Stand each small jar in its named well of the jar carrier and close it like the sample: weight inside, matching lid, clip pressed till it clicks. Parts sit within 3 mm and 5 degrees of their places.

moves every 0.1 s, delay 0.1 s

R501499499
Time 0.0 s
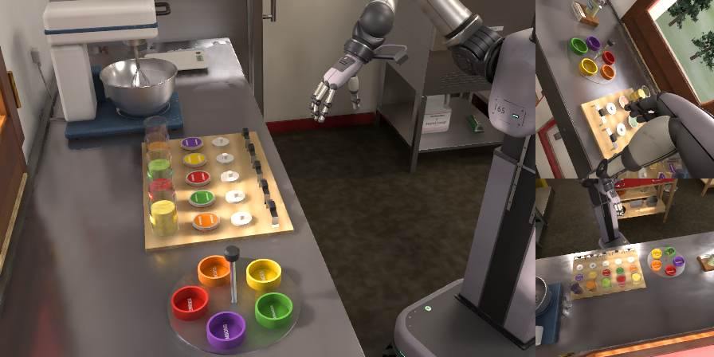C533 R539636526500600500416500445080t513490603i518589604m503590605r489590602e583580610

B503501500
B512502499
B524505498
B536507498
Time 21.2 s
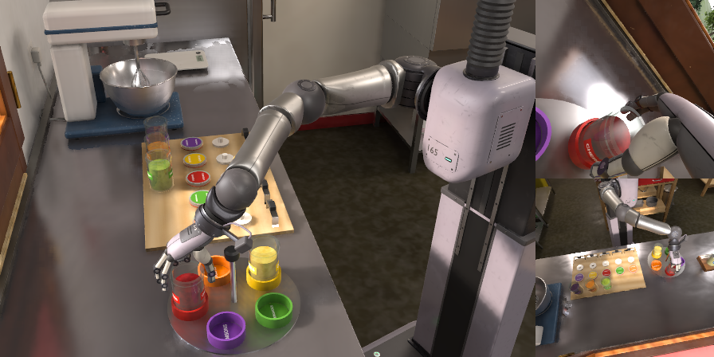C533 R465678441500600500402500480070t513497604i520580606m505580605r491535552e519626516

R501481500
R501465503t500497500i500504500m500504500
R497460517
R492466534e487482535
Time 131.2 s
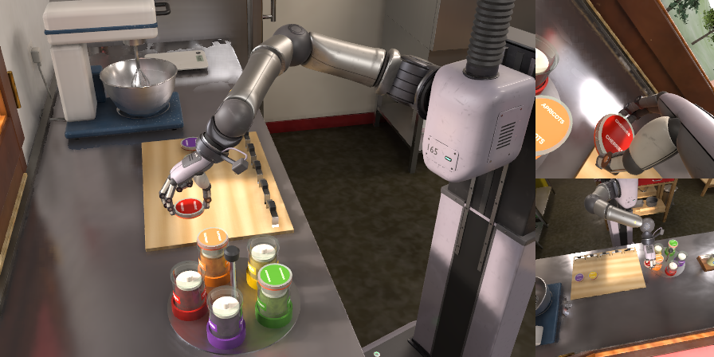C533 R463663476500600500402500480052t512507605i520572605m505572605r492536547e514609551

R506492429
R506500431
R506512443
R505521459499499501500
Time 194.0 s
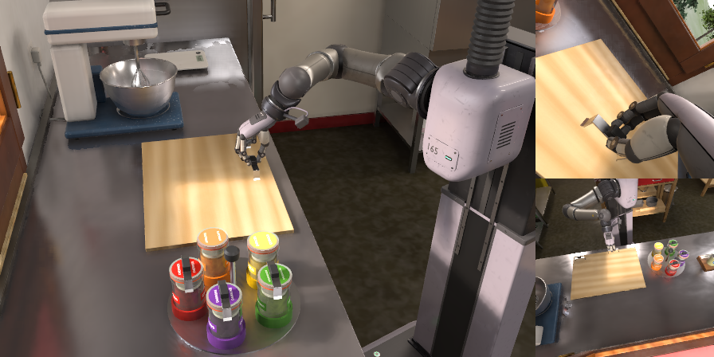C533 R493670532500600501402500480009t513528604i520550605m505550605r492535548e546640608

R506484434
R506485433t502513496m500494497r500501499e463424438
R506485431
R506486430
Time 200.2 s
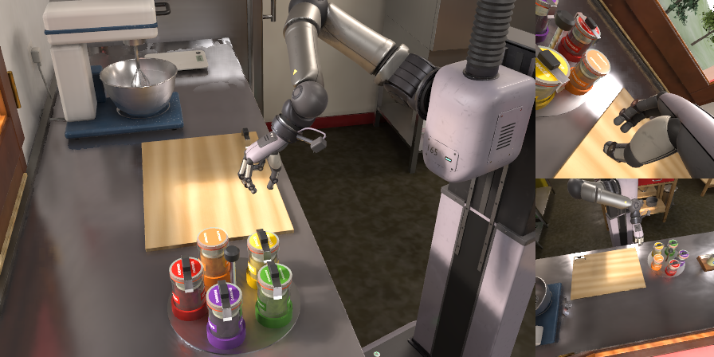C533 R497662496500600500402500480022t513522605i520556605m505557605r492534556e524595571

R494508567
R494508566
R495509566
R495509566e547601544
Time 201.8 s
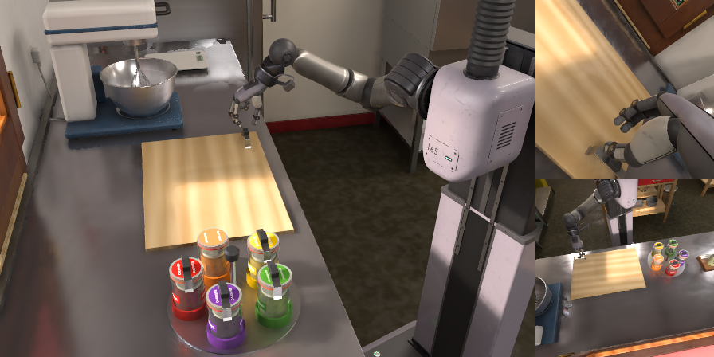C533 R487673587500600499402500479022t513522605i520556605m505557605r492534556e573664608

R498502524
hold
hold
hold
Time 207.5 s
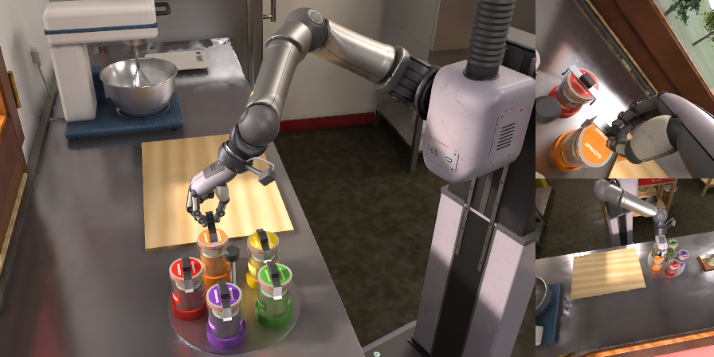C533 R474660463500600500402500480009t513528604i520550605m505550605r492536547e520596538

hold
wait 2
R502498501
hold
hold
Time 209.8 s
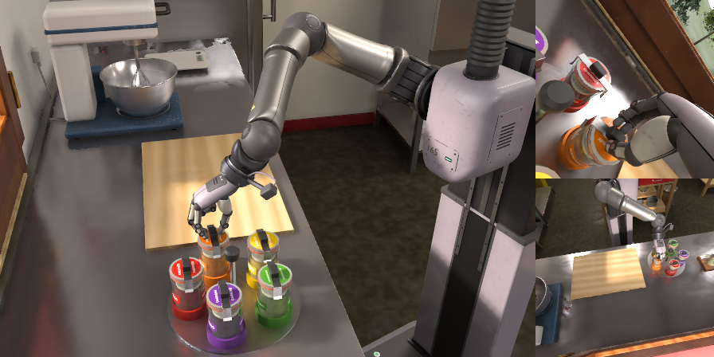C533 R475667464500600500402500480017t512524604i520554605m505554605r492535549e519598537

R514490501r500499505
R513501501
R508509500
R503514499r500500501
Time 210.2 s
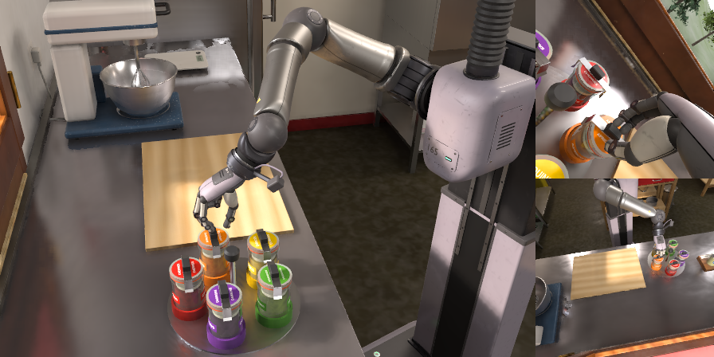C533 R478664464500600500402500480017t513524604i520554605m505554605r492534555e520596539

R501515499
R501515499i500501501m500501501
R501515499i500502501
hold
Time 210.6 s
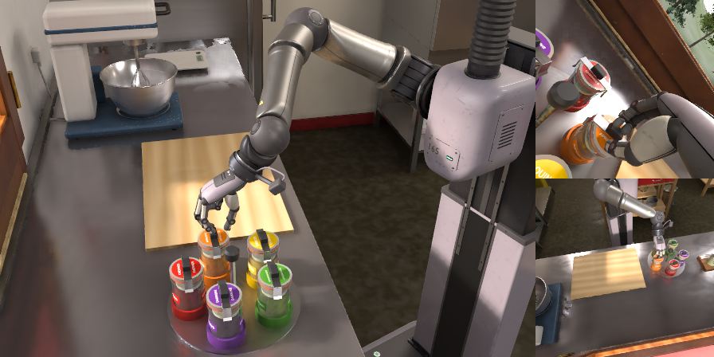C533 R478665464498600499402498480016t513524604i520553604m505553604r492534555e520597538

Rm500502502
Ri501503502m501503502
Ri501504502
R502505499
R503491499m500504502
R510475496t500492500i500514501m500513502e505490504
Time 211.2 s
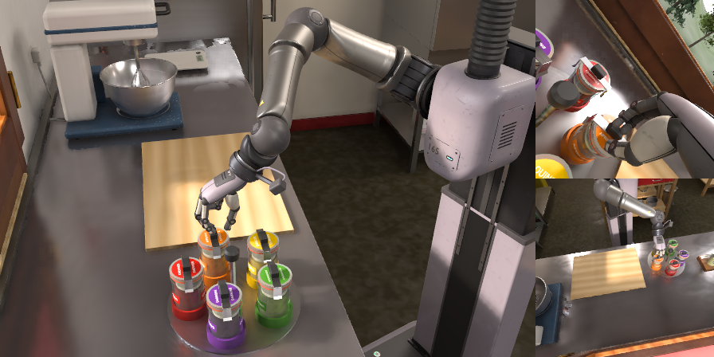C533 R478665464498600499402498480017t513524604i520553605m505554605r492534555e520596538

R523460491t500483500i501524499m500523500
R538454488t500476500i500523499m500523499
R549456485t500474499i500522498m500522498
R550463484t500480498i499514499m500515499
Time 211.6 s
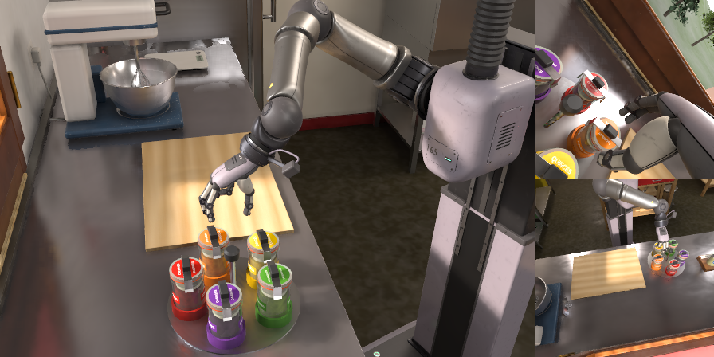C533 R486653461500600500402500480060t512505605i521578605m506577606r492534555e523592539

R545470485
R533479489e510488494
R520488494
hold
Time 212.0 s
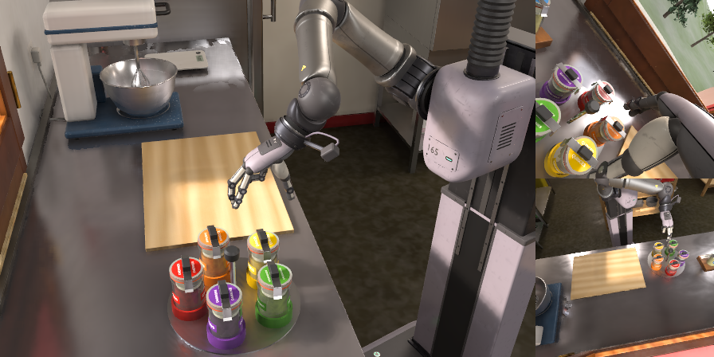C533 R500644457500600500402500480080t513490603i520589604m506589605r492534555e528584537

R503498499
hold
hold
hold
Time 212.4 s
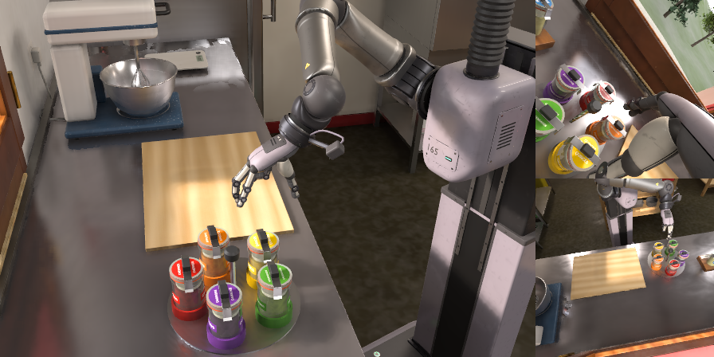C533 R501643457500600500402500480080t512490603i520589604m506589605r492534555e528584536

hold
hold
hold
hold
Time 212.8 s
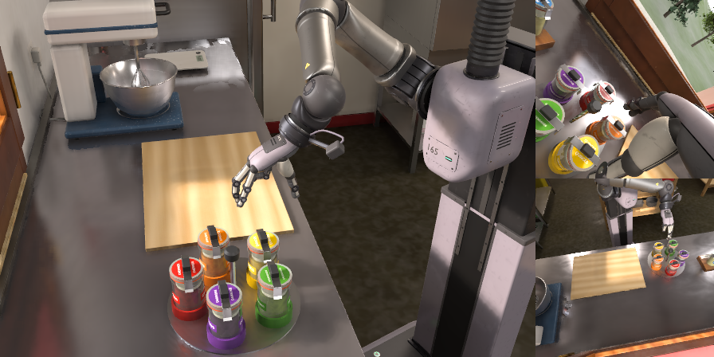C533 R501643457500600500402500480080t512490603i520589604m506589605r492534555e528584536

hold
hold
hold
hold
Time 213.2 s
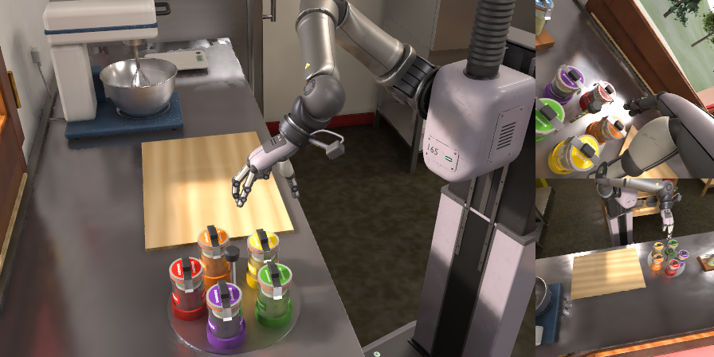C533 R501643457500600500402500480080t512490603i520589604m506589605r492534555e528584536

done
